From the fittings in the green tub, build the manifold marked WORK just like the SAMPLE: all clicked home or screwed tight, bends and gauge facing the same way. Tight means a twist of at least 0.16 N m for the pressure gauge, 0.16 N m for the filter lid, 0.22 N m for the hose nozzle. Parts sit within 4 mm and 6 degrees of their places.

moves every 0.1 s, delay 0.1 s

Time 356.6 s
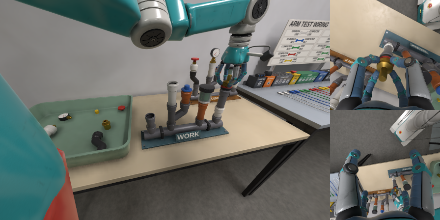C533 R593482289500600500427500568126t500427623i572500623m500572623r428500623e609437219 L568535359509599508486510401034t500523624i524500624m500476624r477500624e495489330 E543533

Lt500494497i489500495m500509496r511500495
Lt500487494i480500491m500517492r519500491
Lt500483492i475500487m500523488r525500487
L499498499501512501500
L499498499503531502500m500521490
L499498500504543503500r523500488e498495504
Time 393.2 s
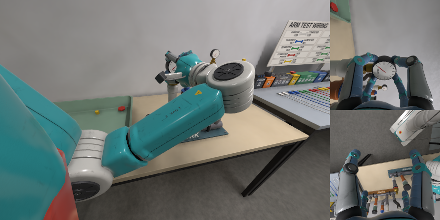C533 R593484289500600500427500568126t500427623i572500623m500572623r428500623e610439219 L512518347460501591435429473045t500528623i530500623m500470623r472500623e469546281 E543533

Lt500502500i501500500m500499500r499500500
L500499499t500502500i502500500m500498500r498500500
L500498499t500503500i503500500m500497500r497500500
L500498498t500505500i504500500m500495500r495500500
L503498491m500497500r495500500
L508498479i502500500m500498500
L507502469
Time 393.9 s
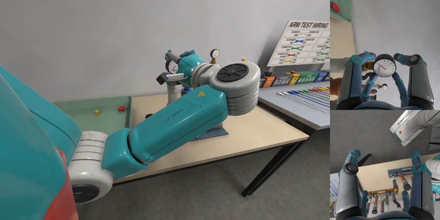C533 R593484289500600500427500568126t500427623i572500623m500572623r428500623e610439219 L513518344460502591435429472056t500535623i535500623m500465623r466500623e470545280 E543533

L501510462e494503481
L488519467500500497500e482507476
L475526480502500492500e472509468
L467528491504500487500e465508473
L465527497504499484500
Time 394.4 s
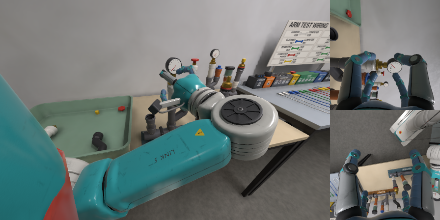C533 R593484289500600500427500568126t500427623i572500623m500572623r428500623e610439219 L508528330460503592430435471057t500535623i535500623m500465623r465500623e464548267 E543533

L464525502503499483500
L462525506503500482500
L460524508502500481500
L459524510500500481500
L459523512499500481500
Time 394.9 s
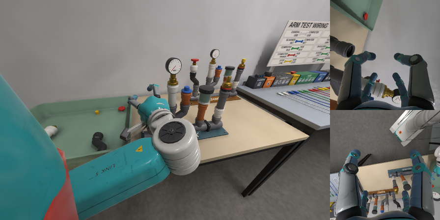C533 R593484289500600500427500568126t500427623i572500623m500572623r428500623e610439219 L487542332461511592413463468057t500535623i535500623m500465623r465500623e442550262 E543533

L458522514498501481500
L457522517497501482500
L456521518496500482500e457489499
L457519520494500482500
L457518522493501483500
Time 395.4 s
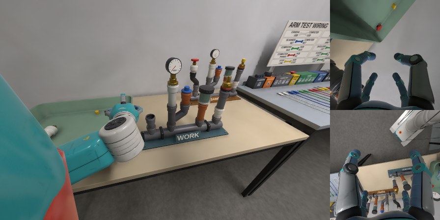C533 R593484289500600500427500568126t500427623i572500623m500572623r428500623e610439219 L462556342470530590405497469057t500535623i535500623m500465623r465500623e415545259 E543533

L457517523491500484500
L457516524490500484500
L458514525489499485500
L459513526488499486500
L462511526487498487500e471479520
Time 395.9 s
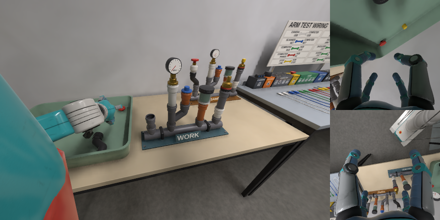C533 R593484289500600500427500568126t500427623i572500623m500572623r428500623e610439219 L439566356481553583407518467057t500535623i535500623m500465623r465500623e397535262 E543533

L463510526486497488500e473478524
L465508526485497488500e477479526
L467507526484496489500
L469505525484495490500
L471504525484495491500
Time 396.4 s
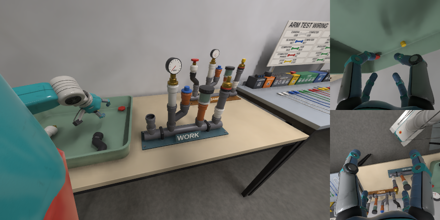C533 R593484289500600500427500568126t500427623i572500623m500572623r428500623e610439219 L421571370489576564415527454057t500535623i535500623m500465623r465500623e385524277 E543533

L474503524484494492500
L476502523484493492500
L478502522484492493500
L479501521485492494500
L481501519485492494500
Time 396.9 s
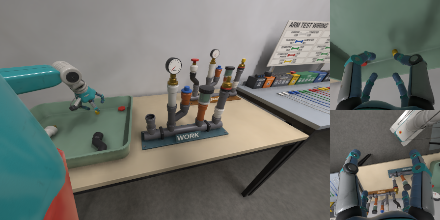C533 R593484289500600500427500568126t500427623i572500623m500572623r428500623e610439219 L409574381494591541425523438057t500535623i535500623m500465623r465500623e384517291 E543533

L483501518485491495500
L485500516485490496500
L488500514485490496500
L490501511485489497500
L493502508486489497500
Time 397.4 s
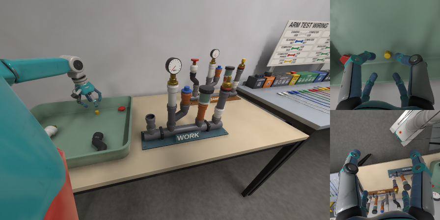C533 R593484289500600500427500568126t500427623i572500623m500572623r428500623e610439219 L402575389499599513439510421057t500535623i535500623m500465623r465500623e391513309 E543533

L496501505490492498500
L498500501495496499500
hold
hold
hold
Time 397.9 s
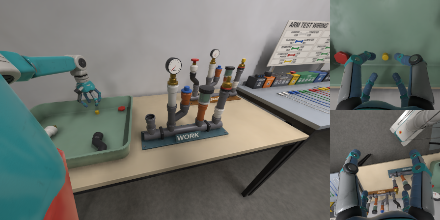C533 R593484289500600500427500568126t500427623i572500623m500572623r428500623e610439219 L401576390501600501447501415057t500535623i535500623m500465623r465500623e398511319 E543533

hold
L498509503500500501500t500495500i495500500m500505500r505500500
L497521506t500491500i491500500m500509500r509500500
L498528506500500501500t500494499i490500498m500510498r510500498
L499528504t500498500i497500500m500502500r502500500
L499523501t500496500i495500500m500504500r504500500
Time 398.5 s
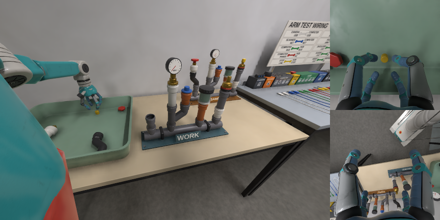C533 R593484289500600500427500568126t500427623i572500623m500572623r428500623e610439219 L400586392500600500447500415041t500528623i527500622m500473622r473500622e406513323 E543533

L499517500m500503501r503500501
L499509500t500498500i498500500m500502500r502500500
L500502500t500490497i485500495m500514495r514500495
Lt500499500i499500500m500501500r501500500
Lt500494498i491500497m500509497r509500497
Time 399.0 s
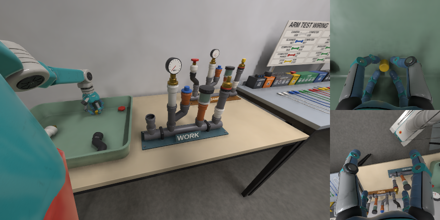C533 R593484289500600500427500568126t500427623i572500623m500572623r428500623e610439219 L400593392500600500447500415027t500521622i519500621m500481621r481500621e410514325 E543533

Lt500504501i506500502m500495502r495500502
Lt500499502i500500502m500500502r500500502
Lt500499502i500500502m500500502r500500502
Lt500497501i497500501m500503501
Lt500495500i495500500m500505500r504500500
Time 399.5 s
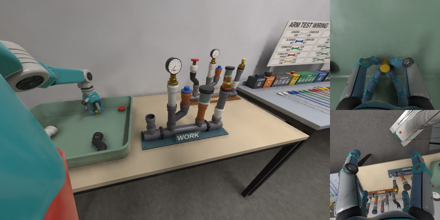C533 R593484289500600500427500568126t500427623i572500623m500572623r428500623e610439219 L400593392500600500447500415026t500520623i519500623m500481623r481500623e410514325 E543533

Lt500494500i495500500m500505500r504500500
Lt500494500i495500500m500505500r504500500
Lt500498499i498500499m500502499r501500499
Lt500490494i485500492m500515492r514500493
Lt500482488i474500482m500527482r526500483
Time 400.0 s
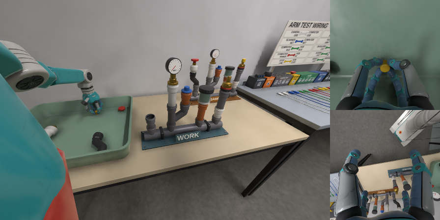C533 R593484289500600500427500568126t500427623i572500623m500572623r428500623e610439219 L400593392500600500447500415018t500515623i515500623m500484623r484500623e409514325 E543533

Lt500476484i468500475m500533475r532500477
Lt500478485i469500476m500532476
Li469500477
Lr530500478
hold
hold
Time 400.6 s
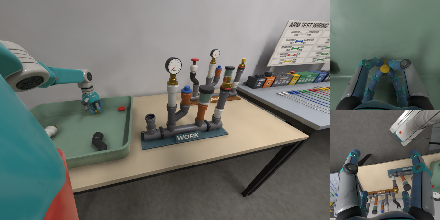C533 R593484289500600500427500568126t500427623i572500623m500572623r428500623e610439219 L400593392500600500447500415015t500514622i514500622m500485622r485500622e410514325 E543533

L500485500
L502470500
L511464501
L524465501500501499500
L536469503500504497500
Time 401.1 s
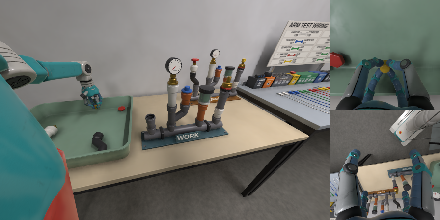C533 R593484289500600500427500568126t500427623i572500623m500572623r428500623e610439219 L403582393500600501447500415015t500514622i514500622m500485622r485500622e404513322 E543533

L543473503500507494500
L547476502500509493500
L547477501500509494500
L547477501501508495500
L547477501501508495500
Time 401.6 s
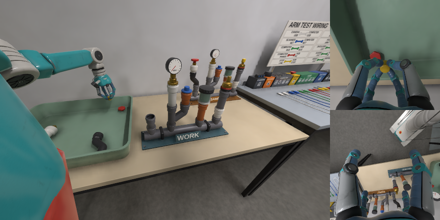C533 R593484289500600500427500568126t500427623i572500623m500572623r428500623e610439219 L427568394509600501436506423015t500514622i514500622m500485622r485500622e405512323 E543533

L548477500501508495500
L548478499501508495500
L548479498501508495500
L547478497502508496500
L547478496502508497500
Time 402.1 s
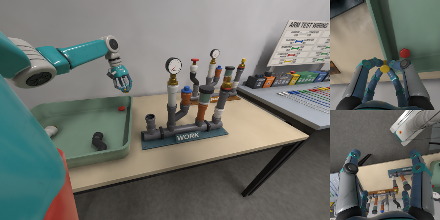C533 R593484289500600500427500568126t500427623i572500623m500572623r428500623e610439219 L454557394518598501426514434015t500514622i514500622m500485622r485500622e413513328 E543533

L548479496502508496500
L548479495501509496500
L547479494502509497500
L548479493502508498500
L547479493502508498500
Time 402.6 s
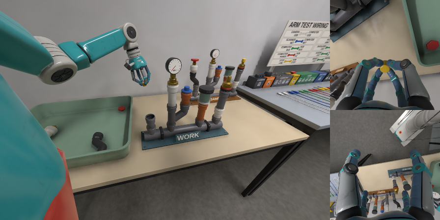C533 R593484289500600500427500568126t500427623i572500623m500572623r428500623e610439219 L480547392523597501418520447015t500514622i514500622m500485622r485500622e425512334 E543533

L547479492502509498500
L547480491503509499500
L547480490503509499500i470499478r530499478
L547480489502509499500
L547480488502510500500
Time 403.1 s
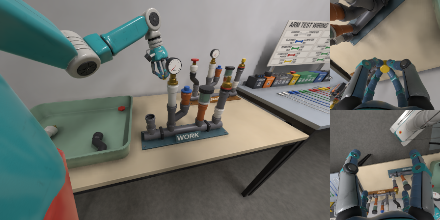C533 R593484289500600500427500568126t500427623i572500623m500572623r428500623e610439219 L506536387526597502411524462015t500514622i514500622m500485622r485500622e441509339 E543533

L547481486503510500500
L547481485503510501500
L547481484503511501500
L547481483503511502500
L546483482503511503500
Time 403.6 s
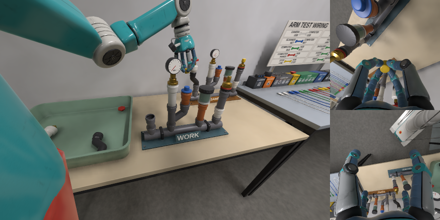C533 R593484289500600500427500568126t500427623i572500623m500572623r428500623e610439219 L532527380524597501405524482015t500514622i514500622m500485622r485500622e461502341 E543533

L545483480503512504500
L544484478502513504500
R499499499 L543485476502513505500
L542487475502514507500
L537491476502514508500
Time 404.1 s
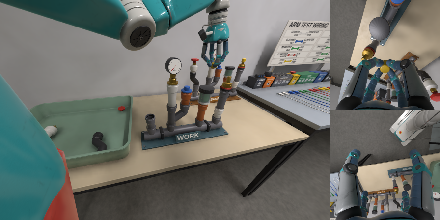C533 R593484289500600500427500568126t500427623i572500623m500572623r428500623e610439219 L559519367514599500401514509015t500514622i514500622m500485622r485500622e489487335 E543533

L530494478502514508500t500479486i470499478m500532475r530499478
L520500484501513508500i470499478r530499478
L511504490500510507500i470499478r530499478
L504503495500506505500i470499478m500532476r530499478
L501501498i470499478r530499478
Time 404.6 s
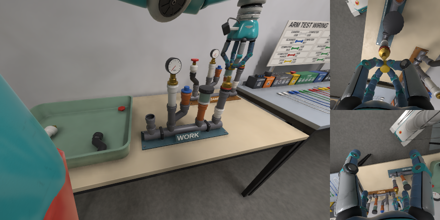C533 R593484289500600500427500568126t500427623i572500623m500572623r428500623e610439219 L568520360501600500404501529015t500514622i514500622m500486622r485500622e504476326 E543533

Li470499478r530499478
Li470499478r530499478
Li470499478r530499478
Li470499478r530499478
Li470499478r530499478
